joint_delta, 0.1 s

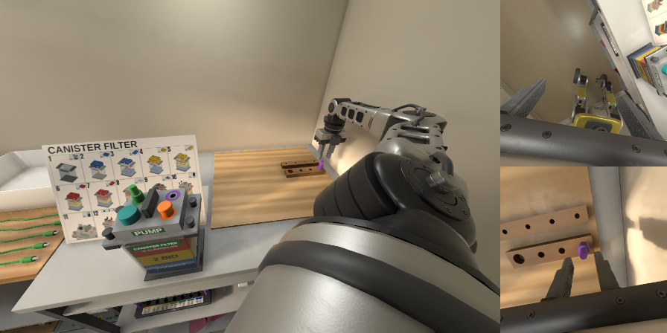R joints 111 103 -117 53 90 -82 -4, 183 -743 99, 0 0 -100, -70 -71 0, 32. L joints 148 40 -116 101 134 -98 54, 362 178 417, 0 0 -100, 0 -100 0, 110. Torso joints 470. Base. Head -54 38. Camera 91 -70 506, 46 -64 -61, -81 -59 0

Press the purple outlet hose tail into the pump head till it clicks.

R499494465492525526496500 B500500500 E500500
